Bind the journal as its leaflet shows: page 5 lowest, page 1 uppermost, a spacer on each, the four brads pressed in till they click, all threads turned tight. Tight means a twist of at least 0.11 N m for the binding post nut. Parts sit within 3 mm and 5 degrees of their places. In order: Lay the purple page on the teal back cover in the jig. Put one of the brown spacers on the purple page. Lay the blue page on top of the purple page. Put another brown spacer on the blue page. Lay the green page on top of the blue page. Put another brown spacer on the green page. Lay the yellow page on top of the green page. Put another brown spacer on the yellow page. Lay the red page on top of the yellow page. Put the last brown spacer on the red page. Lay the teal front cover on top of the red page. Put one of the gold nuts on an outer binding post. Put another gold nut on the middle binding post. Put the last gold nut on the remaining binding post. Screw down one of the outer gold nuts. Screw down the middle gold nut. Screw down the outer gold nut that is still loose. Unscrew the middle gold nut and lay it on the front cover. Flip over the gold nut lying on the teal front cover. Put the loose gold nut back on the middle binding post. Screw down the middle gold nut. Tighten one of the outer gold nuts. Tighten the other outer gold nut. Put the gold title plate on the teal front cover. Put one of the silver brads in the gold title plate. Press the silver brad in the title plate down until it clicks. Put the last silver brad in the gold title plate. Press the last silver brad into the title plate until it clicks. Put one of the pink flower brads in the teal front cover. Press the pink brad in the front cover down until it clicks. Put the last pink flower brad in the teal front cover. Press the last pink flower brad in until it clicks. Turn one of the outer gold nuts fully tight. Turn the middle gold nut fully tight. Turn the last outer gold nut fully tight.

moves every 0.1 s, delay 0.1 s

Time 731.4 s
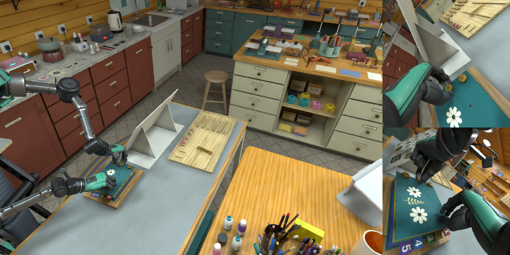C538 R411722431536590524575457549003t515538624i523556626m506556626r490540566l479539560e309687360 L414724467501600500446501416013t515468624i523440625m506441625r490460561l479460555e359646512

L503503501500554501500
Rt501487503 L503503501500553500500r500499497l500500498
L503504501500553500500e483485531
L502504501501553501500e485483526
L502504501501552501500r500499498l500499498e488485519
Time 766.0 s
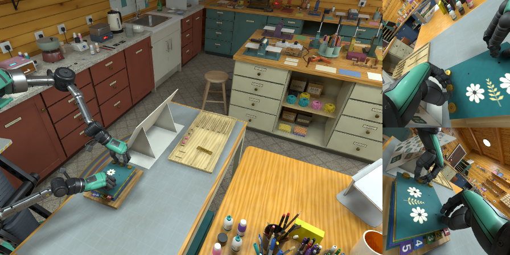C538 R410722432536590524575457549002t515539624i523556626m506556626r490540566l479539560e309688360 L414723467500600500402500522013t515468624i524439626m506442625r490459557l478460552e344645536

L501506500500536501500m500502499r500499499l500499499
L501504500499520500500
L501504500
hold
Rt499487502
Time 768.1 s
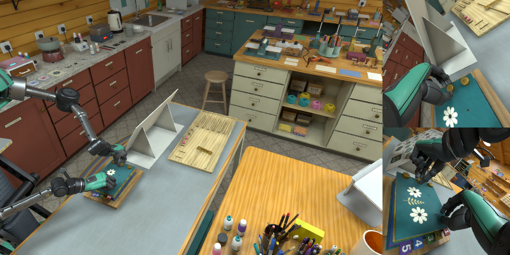C538 R411722432536590524575457549003t515538624i523556626m506556626r490540566l479539560e309687360 L414723467500600499480499402015t514469624i524439625m506440625r490460566l479461559e355657509

L501505500501485500500t502485495i499508497m500504498
L502506501501514500500t502494498i499506498m500502499r500500497
L503506502500537500500t501499500i499504499r500500497l501499498e497494529
L503506502500551501500l500499498e494489541
Rt500487503 L503506502500555501500t500498500r499499498e491487543
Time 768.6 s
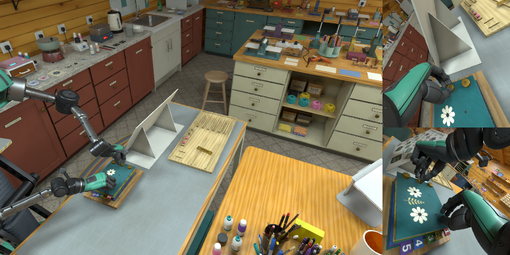C538 R410722432536590524575457549002t515539624i523556626m506556626r490540566l479539560e309688360 L414722466501600500474500403005t516461622i524440625m506442624r491460562l479460555e356658505

L504507501501555501500e488486542
L503507501501555501500e486485541
L501507501501556501500t500496499i500502499r500499499e484484539
L501508503501556501500t499495498i500502499m500503499l501500499e482483537
L501509503501556501500t499493498m500504499r500499498e482483533
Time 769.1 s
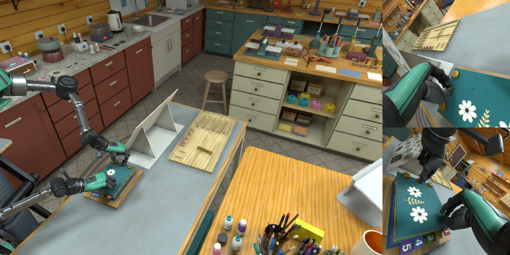C538 R410722431536590524575457549002t515539624i523556626m506556626r490540566l479539560e309688360 L414722466500600500411500453006t517462623i523443624m506440625r490459560l478459554e350651526

L501509504501556501500t498492497i500502499m500505498r500499498l500499498e484483527
Rt500486503 L501509504501552500500t497491497r500499498e488484520
L500509504501548501500t495491497r500499498l500499498e495482512
L501508505501541500500e501483505
L502508505500525500500t493495498m500504499
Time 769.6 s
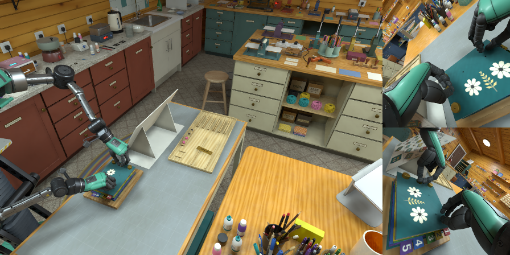C538 R410722431536590524575456549002t515539624i523556626m506556626r490540566l479539560e309688360 L414723465500600500411500545002t524460622i523446623m506441624r490457557l478458552e344642537

L502508506500511500500t492500500i500498501m500501500l500501501
Lt491499500r500501501
Rt499485503
Lt492500500r500501502l501500502
Rt499485502 L502506506501499500500t491502501i500498501m500500501
L503505506501498500500t491508501i500494501m500496501r500502503l501502503
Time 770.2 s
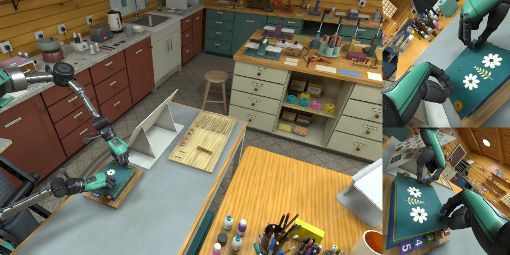C538 R410722431536590524575456549002t515539624i523556626m506556626r490540566l479539560e309688360 L414723465500600499419501558002t524459622i523444624m506441624r490458558l478459552e344639538

Rt499485502 L502505505501487500500t491513502i500491501m500493501r500503504l500501503e495510502
L502506505501471500500t492513502i500491501m500493501r500501506e492523500
Rt499485503 L501505503500457500500t493511502r500499504l500500502
L503501501499448499500r500499503l500500502
L502499500499444498500t499501500
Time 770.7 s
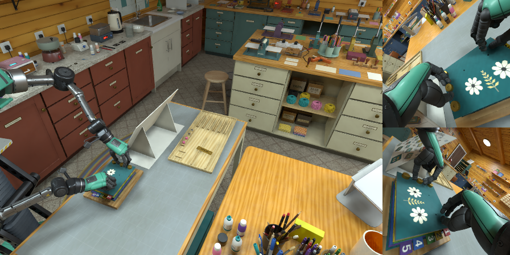C538 R411722432536590524575457549003t515538624i523556626m506556626r490540566l479539560e309688360 L414724467499600500404499526025t515473624i523433626m506433625r490460565l478460557e342646537

Rt500486503 L501500499500443498500l500500502
Rt500487503 L501501500500443499500e520520459
L501502500500443500500e522515454
L501502500501449500500t501495500i500505500m500503500
L501503499501467500500t501494500i500506500m500504500
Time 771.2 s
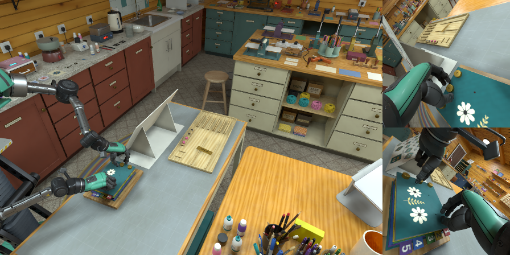C538 R411722432536590524575457549003t515538624i523556626m506556626r490540566l479539560e309687360 L414723467500600499424499435026t514474624i523433626m506433625r490460566l478460559e350656522

L501504500501485500500i500506500m500505500
Lt500495500i500506500m500505500
L501503501500504501500t500500499i500501499m500505500e502496501
Rt500487503 L502503501500519501500t500501500i500501499m500505500
L503503501500532501500t500496499i500505499m500501500
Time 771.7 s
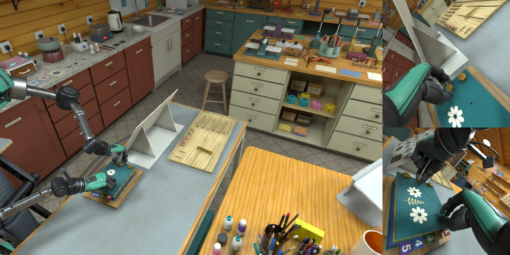C538 R411722432536590524575457549003t515538624i523556626m506556626r490540566l479539560e309688360 L414723467500600500446500416016t515469625i524438626m506439625r490460566l478460559e353658515

Rt500488503 L503502501500539500500t501486497i499510498m500503498r500500498l501500499
L502502500500540500500t502481494i498512497m500505497r500500497l501500497
L502502500500540500500m500506496e489485527
L502503501500540500500t500482494i498511496r500500497l501500497
L503503501500540500500t499481494i498513496m499507497r500500497
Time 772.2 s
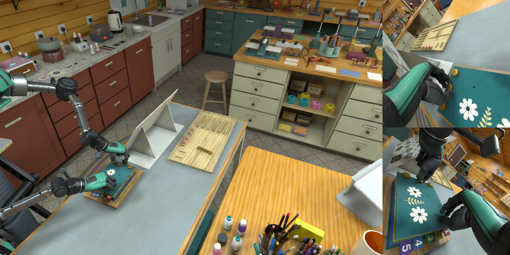C538 R411722432536590524575457549003t515539624i523556626m506556626r490540566l479539560e309688360 L414724467500600500407500462013t517467624i524439626m506441625r490460563l479460557e347652528

L503503500500540501500t498479492i498514495r500500497l500500498
L502503500500540501500t497477492i497515495m500508497r500500497l500500498
L502503500500540501500m501506497l500500498
L501504499500540501500i497515494r500499497l500499498e500484507
L501504499500535501500l500499498
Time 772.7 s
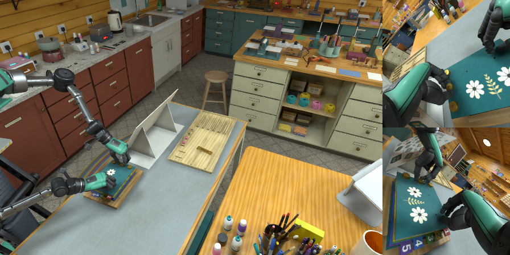C538 R411722432536590524575457549003t515538624i523556626m506556626r490540566l479539560e309687360 L414724467500600500403500523011t517467624i524438626m505443624r491460559l479460554e342646538

L501504498500522500500
L501503498r499499499l500499499
hold
Lt504480492i497517494m500503499r499499499l500499499
Lt503482493i497516495
L500502497500500501500t501492497i498507498m500501499
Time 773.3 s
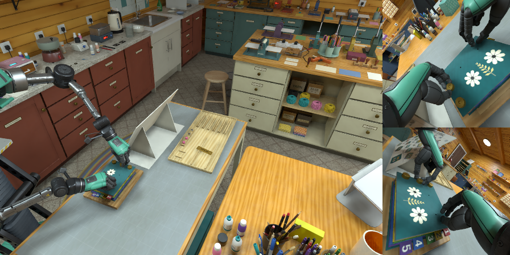C538 R411722432536590524575457549003t515538624i523556626m506556626r490540566l479539560e309688360 L414724467501600500419501558009t513465624i525438626m506445623r490458556l478458551e342642539

L500501497500498501500t499500500i499500500m500499500r500500501l500501501
L500501497500485501500t500501500i500499500e497509499
L500501498500468501500t500501500i500498500m500498500
L501501498499456500500t501502500i500498500m500498500
L502500498499452499500t501504500i500496499m500497499
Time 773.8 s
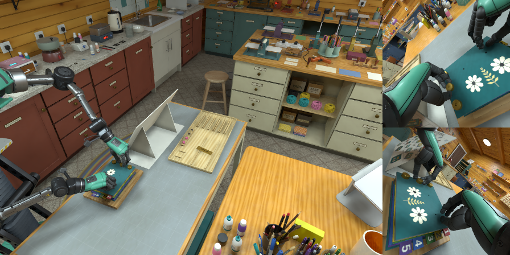C538 R411722432536590524575457549003t515538624i523556626m506556626r490540566l479539560e309687360 L414724467500600500406500534015t512468624i525435627m506441624r490459557l478459552e342644538

Rt500488503 L502500499499451499500t502507500i500496499m501493500r500500502l501501502
Rt500488503 L503501500500451500500t502500500i499503499m501496501r500501507l501502507
L503503501500462500500t502495501i499506500m500496502r500501508l501502507
L503504501501478500500t501494500m500498501r500501506
L502504502t501495500i500506500
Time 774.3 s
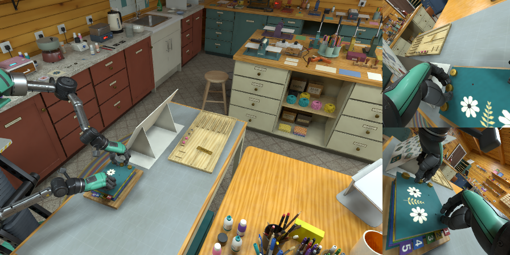C538 R411722431536590524575457549002t515539624i523556626m506556626r490540566l479539560e308687360 L414723466500600499407499463019t515469625i524437626m506434625r490460564l479461559e346654529

Lt501494498i500503499m500503499
L502503502500506500500t502486495i499507497m500507497r500499498l500499498e501496503
L503503501500516500500t502478492i498511496m499511497r500500497l501500497
L503502502500523500500t502478492i498512496m499509497r500500497l501499497
L503502502500525500500m500507498r500500497l501499497
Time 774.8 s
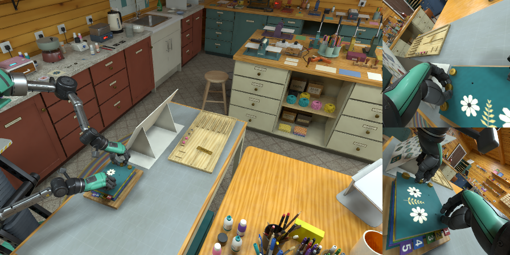C538 R410722431536590524575457549002t515539624i523556626m506556626r490540566l479539560e309688360 L414724466500600500404500472013t515466624i524439625m506439624r490460563l479461557e346653530

Rt499487503 L503502502500525500500r500500497
Rt499487502 L504502501500525500500r500500497l500500498
L504503501500526500500r500499497l500500498
Rt500486502 L503503501500526500500
L503503501500526501500t497479492m500505498r500499497l500499498e498488507
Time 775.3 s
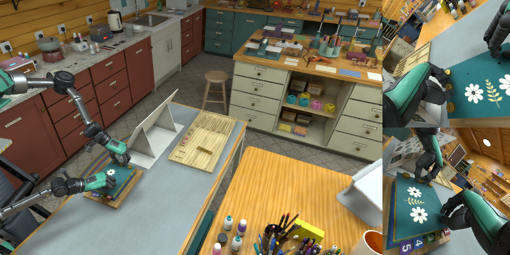C538 R410722432536590524575457549002t515539624i523556626m506556626r490540566l479539560e309688360 L414724467500600500401500510012t519466624i524439625m506440624r490460559l479460554e342649536

L503503501500526501500
L503503500500526501500t493480492i497512496r500499498
L502504500500525500500l500499499
L502503500500519500500
Lt492480492r499499499
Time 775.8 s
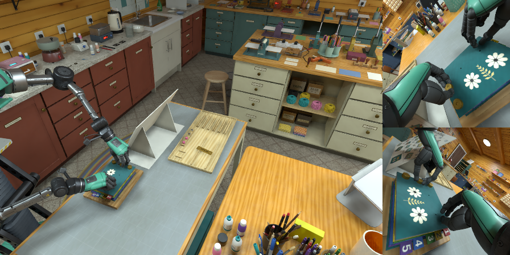C538 R411722432536590524575457549003t515538624i523556626m506556626r490540566l479539560e309687360 L414724467501600500416501554011t520465624i524438626m505440624r490458556l478459551e341644539

L503503500500503501500
Lt490481492
hold
Rt500487503 Lt493487495i499508497m501503498
L503502500500499500500t499497499i500502499m500501499
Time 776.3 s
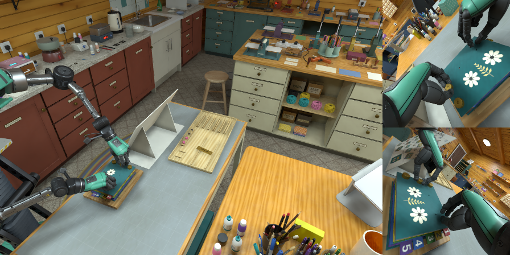C538 R411722432536590524575457549003t515538624i523556626m506556626r490540566l479539560e309687360 L414724467501600500419500558012t519465624i524438626m505440624r489457556l478458551e342644539

L502501500500492501500t501500500i500499500m500499500
L502501500500477501500t501501500i500498500e496512499
L502501501499462500500t500501500i500498500m500498500
L503501501499453499500t500502500i500497500m500498500
L504500501499451499500t499505500i499496500m500496500r500501502l500501501
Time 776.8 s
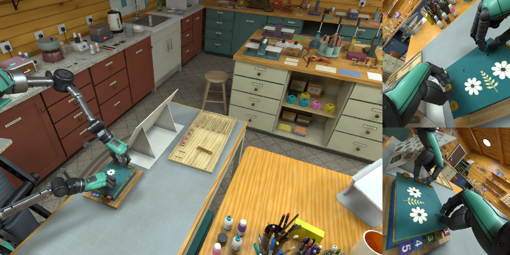C538 R411722432536590524575457549003t515538624i523556626m506556626r490540566l479539560e309688360 L413723466500600500403500526017t520468624i524436625m505437624r489457556l478458551e341648538

Rt499487502 L503501501500451499500t497505500m501496501r501503503l500500503e514518474
L502502501500457500500t495496500i500505500m501502501r501502510l501502508
L502503501501471500500t496495500i500505500m501503501
L502505501501486500500i500506500m500504500l501502505
Lt499501500m500505500
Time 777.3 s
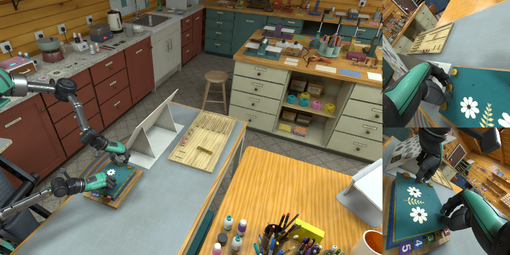C538 R411722431536590524575457549003t515538624i523556626m506556626r490540566l479539560e309687360 L414723466500600500408500461017t515468625i524437626m506436625r491460565l479461559e345655529

L502504502500502500500t500501500i500501500m500505500
L502503502500512501500m500505500
L502503501500520501500t501492498i499505499m500502499r500500499
Rt500488503 L502503501500524501500t501484495i499509497m500504497r500500497l500500498
L502503501500525500500t502482494i499510497m500505497l501500497
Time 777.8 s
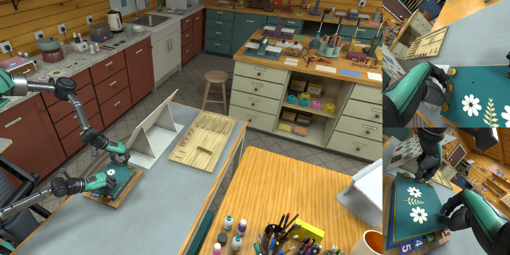C538 R411722432536590524575457549003t515538624i523556626m506556626r490540566l479539560e309687360 L414724467500600500403500476014t515469624i524439626m506440625r491460566l479461560e344655530

L502502501500526500500t501483495r500500497
L502502500500526500500t500482494i498511496m500506497r500500497l501499497e496488511
L503502500500525501500t500482494
L503503500500525501500t500485495m500504498r499500497l500500498
L502503499500526501500t500483494r499500497l500500498
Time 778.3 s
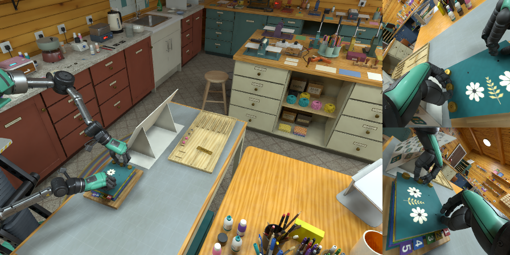C538 R411722432536590524575457549003t515538624i523556626m506556626r490540566l479539560e309687360 L414724467500600500402500519012t516467624i524438626m506442624r491460561l479460555e341650537

L501503499500526500500t499480493i497513496m500504499l500500498
L501503499500526501500t499478492i497515495m500504498r500499497l500499498
L501503498500523501500t498478492l500499498
L501503497500514501500t502480492i498518494m500504498
Lt502479492m500503499r500499499l500499499
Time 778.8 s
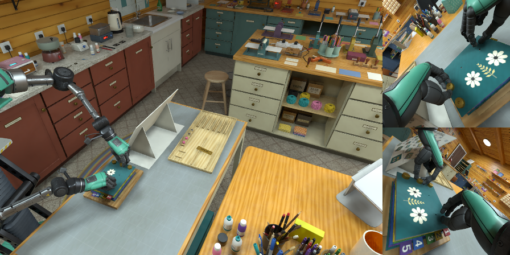C538 R411722432536590524575457549003t515538624i523556626m506556626r490540566l479539560e309687360 L414724467501600500418501557010t514465624i523437626m506445623r490459557l479460552e341645539

hold
hold
Rt500489503 L499503497500499501500t507483494i497515495r500499500
L499502497500497501500t504492498i498507498m500501500
Lt501500500i500499500m500499500r500501500
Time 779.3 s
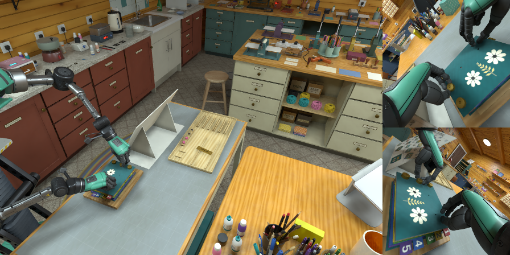C538 R411722432536590524575457549003t515538624i523556626m506556626r490540566l479539560e309687360 L415724467501600500418501558006t510463623i525438626m506446623r490458556l478459551e341645539

L500501497t501501500i500499500m500499500r500501500
Rt500489502 L501496497t501502500i500498500m500498500
L503490497t501502500i500498500m500498500
L511491495t501503500i500496500m500497500
Rt500488502 L521496493t503507501i500495500m500490501r500501504l501502502
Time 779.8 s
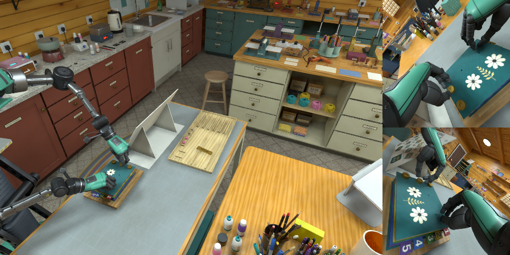C538 R410722431536590524575457549002t515539624i523556626m506556626r490540566l479539560e308687360 L414720466501600500417501556013t510466623i525435626m506443623r490459556l478459551e341645539

Rt500487502 L527500491t504507501i499497499l501502505
L527501491500497501500m500493501r500501507l500502505
L518502494500482501500t502503501
L508503499500465500500m500498501r500499503l500500502
L503502501499453499500t501501500r500500502l501500502
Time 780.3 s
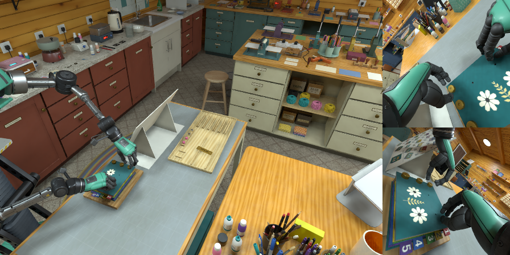C538 R411722431536590524575457549003t515538624i523556626m506556626r490540566l479539560e308687360 L424720462499600500410499543028t514474625i524432625m506433625r490460564l478461557e347647532

L503500501499450498500
L503501501500450499500r500500502l500500502
L503502501500450500500
L502502500500450500500
L501502500500452500500
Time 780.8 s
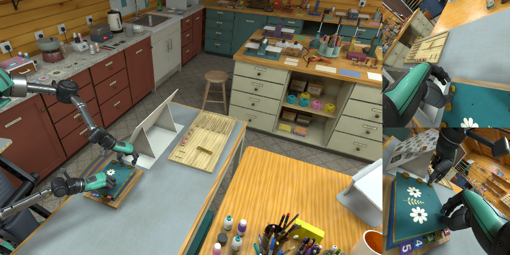C538 R411722431536590524575457549003t515539624i523556626m506556626r490540566l479539560e309687360 L424719462500600499408499462029t514475624i524431625m506432625r491460566l478461559e350655523

L501502501501467500500
L501502501
L502502502501497500500
hold
L502503501
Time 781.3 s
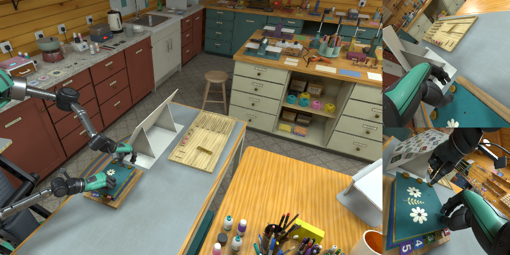C538 R411722431536590524575457549003t515539624i523556626m506556626r490540566l479539560e309687360 L424719462500600500428500430029t514475624i524431625m506432625r491460566l478461559e353659512

hold
hold
L503504500
hold
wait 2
L503506500e503498497
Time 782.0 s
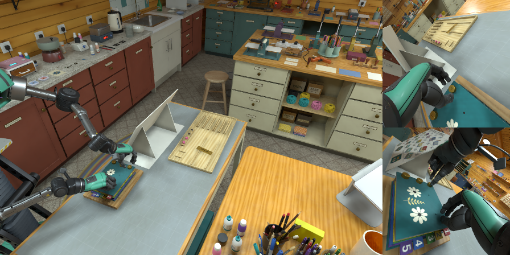C538 R411722431536590524575457549003t515539624i523556626m506556626r490540566l479539560e309687360 L425719462500600500428500430029t514475624i524431625m506432625r491460566l478461559e354659511

L503510500
L503512500
L503511500
L503508500
hold
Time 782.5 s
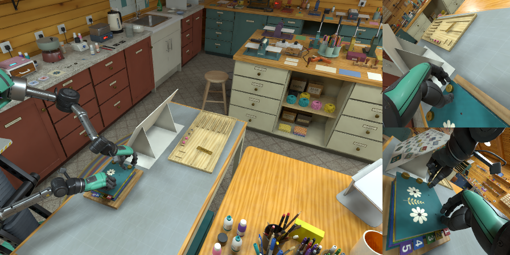C538 R411722431536590524575457549003t515539624i523556626m506556626r490540566l479539560e309688360 L425723462500600500428500430029t514475624i524431625m506432625r491460566l478461559e354659510

L502503501
Lt501497500i500502500m500503500
Lt501495500i500504500m500505500
Li500504500m500505500
Lt500496500i500505500m500505500
Lt500496500i500505500m500505500
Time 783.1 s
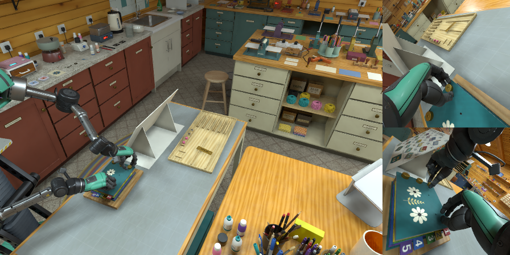C538 R411722431536590524575457549003t515539624i523556626m506556626r490540566l479539560e309688360 L425723462500600500428500430020t515470624i524435625m506436626r491460566l478461559e354659510

Lt500496500i500505500m500501499
Lt500501500i500505500
Lt500497499i500501500m500503499
Lt500493498i499502499m500506499r500500498l501500499
Lt500491497i499502498r500500497l501500497
Rt500488503 Lt500491498i499503499m500506498
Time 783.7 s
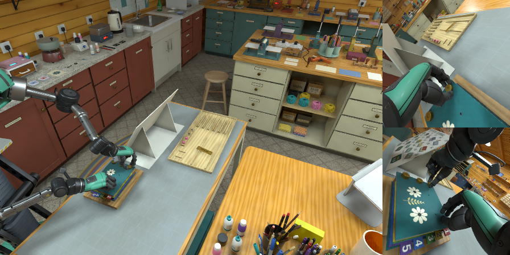C538 R411722431536590524575457549003t515539624i523556626m506556626r490540566l479539560e309688360 L425723462500600500428500430015t515468624i524439626m506438626r491460565l479461559e354659510

Lr500500497l501500497
Li500504499r500500497
Ll500500498
Lr499500497l500500498
Ll500500498
L502504501500501500500t501486495i498506498m500509496r500500497l500499498
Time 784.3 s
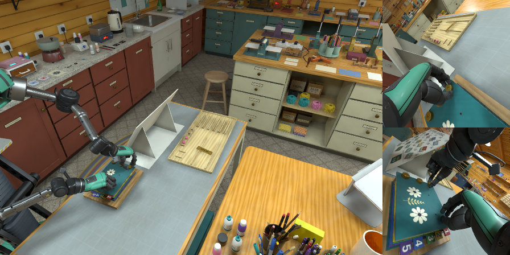C538 R411722431536590524575457549002t515539624i523556626m506556626r490540566l479539560e309688360 L425723462500600500428500430014t515468624i524440625m506438626r490460560l479461554e354659510

L502506502500503500500t501482493i498508497m500511495r500499498
L502506502500509501500t501481493r500499498l500499499
Rt499487503 L502506502500518501500t501481493i499508497m499511495l500499499
L502505502500526501500t501478492i498509497m499512495r500499499
L503505503500529500500l500499499
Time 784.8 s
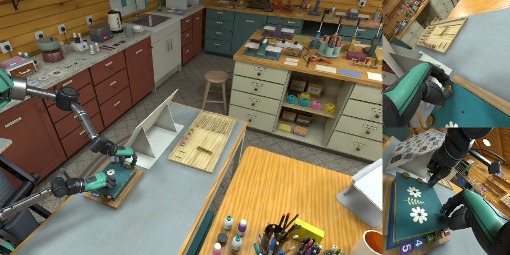C538 R410722431536590524575457549002t515539624i523556626m506556626r490540566l479539560e309688360 L425724462500600500418500443012t517467624i524441624m506439625r490459557l478459552e353659513

L503505503500529501500r500499499l500499499
L503505503500529501500i499508497r499499499e494490520
L503505503500529501500e494489519
L503505503500529500500t498478492m500510496r500499499e494490517
L503505503500529500500e495491515
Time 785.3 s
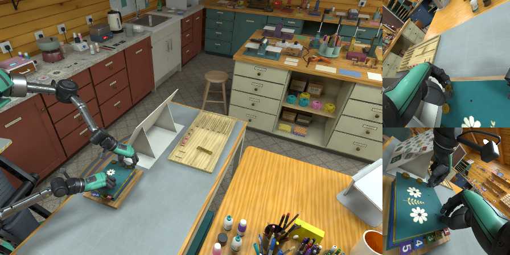C538 R410722432536590524575457549002t515539624i523556626m506556626r490540566l479539560e309687360 L425724462500600500401500490012t518467624i523442624m506440625r490458556l478458551e349655524

L503505503500529500500
Rt499486502 L503506503500529501500
Rt500486502 L503506503501529501500
L503506503501523501500
L504506503500513500500t496478492i499507498
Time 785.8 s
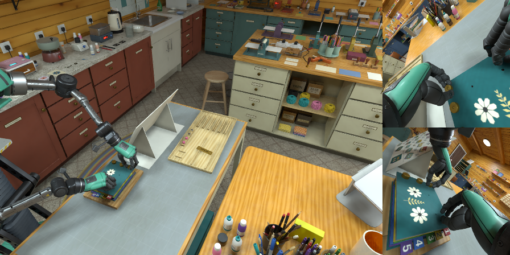C538 R410722432536590524575457549002t515539624i523556626m506556626r490540566l479539560e309688360 L425724462500600500407500538012t518467624i523442624m506441625r490457556l478458551e347650530

hold
hold
Rt500486503
L504505503t496483494i499505498m500507497
L504504503500498501500t498494498i500502499m500502499
L504503503500493501500t500501500i500499500m500499500
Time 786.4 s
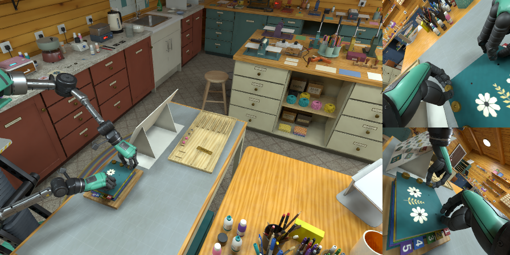C538 R410722432536590524575457549002t515539624i523556626m506556626r490540566l479539560e309688360 L425724462501600500410501544012t518468624i524442625m506440625r490457556l478458551e347650531

Rt500486503 L503503502500476501500t500501500i500499500m500499500e498513494
L503503502500457500500t500501500i500498500m500498500
L503502501500445499500t500502500i500498500m500498500
L503502501500442499500t500505500i500495500m500495500r500501502l500501501
L502502500500442499500t499505500i499494500r500503503e515517457
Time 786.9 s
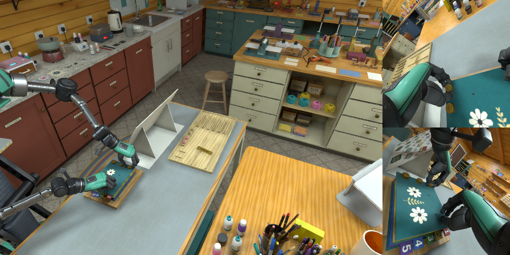C538 R411722432536590524575457549003t515538624i523556626m506556626r490540566l479539560e309687360 L425724462500600500400500506017t518470624i524439625m506438625r490457556l478458551e347656526

L502501500500442500500t498503500r500502506l501502505
L501501499500442500500t498501500m500498500r500501504l501501504e518508445
L501502499501445500500t498496500i500501501m500502500r500500507l501501507
L501503500501462500500t499494500i500503501m500505500
L501504500501481501500i500504500
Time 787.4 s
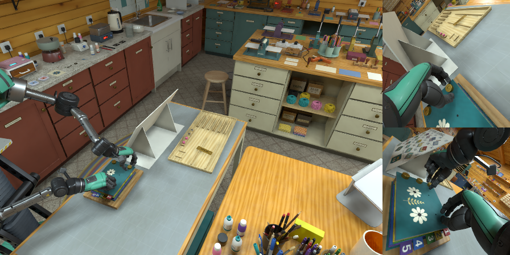C538 R411722432536590524575457549003t515538624i523556626m506556626r490540566l479539560e309688360 L425724462500600499440499420027t516475624i523433625m506433625r490460562l479460555e355662503

L502504502t501495500i500506500m500505500
L503504501500501500500t501495500i500506500m500505500
Rt499487503 L503504501500515500500t501495500i500501500m500505500
L503504501500530501500t500499500i500501500m500501500e496496529
L503505501501538501500t501491497i499506498m500504498r500500499l500500499e494493537
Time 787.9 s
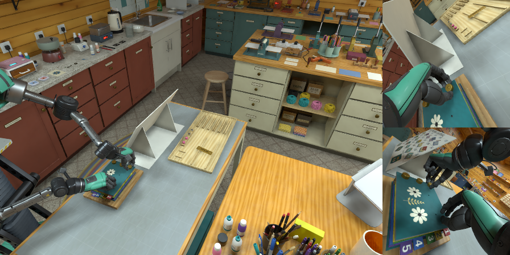C538 R411722432536590524575457549003t515538624i523556626m506556626r490540566l479539560e309688360 L425724462501600500457500410015t515469625i524438626m506440626r490460566l479461560e355662500

L503505501501540501500t500483494i498511497m500508496r500500497l500500497
L503505501500540500500t500476491i498513496m500511495
L503504502500541501500t498478492i498511496m500511495r500500497l501500497
L503504502500541501500m500510495r500500497l501499498
L503505501501541501500t497478492r500500497l501499498e491487527
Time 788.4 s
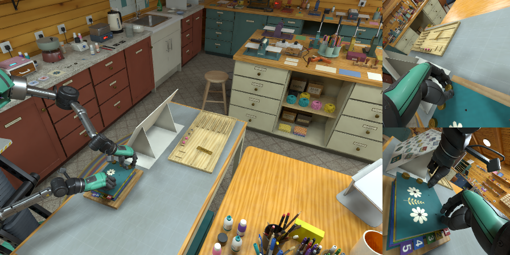C538 R410722432536590524575457549002t515539624i523556626m506556626r490540566l479539560e309688360 L425724462500600500411500455012t518467624i524441626m506441625r490460563l479461557e351659518

L503505501500541500500r500500497l500500498e492485524
L503505501500541500500t494478491r500500497l500500498
L502505502500541501500
L502505503501538501500t492479492i499508497r500499498l500499498
L503505503500525500500
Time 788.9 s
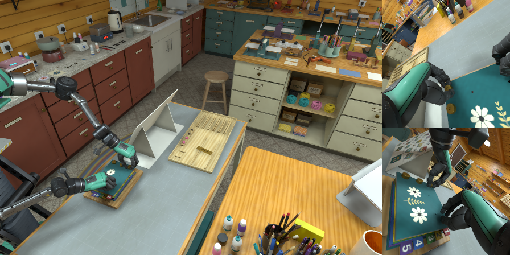C538 R410722432536590524575457549002t515539624i523556626m506556626r490540566l479539560e309687360 L425724461500600500403500522010t521466624i523442625m506440625r491460559l479460553e347652529

L504505503500511500500
L504505503500503500500t490480492m500511495r499499499l500499499
hold
hold
L504504503500499500500t494490497i499503499m500506498
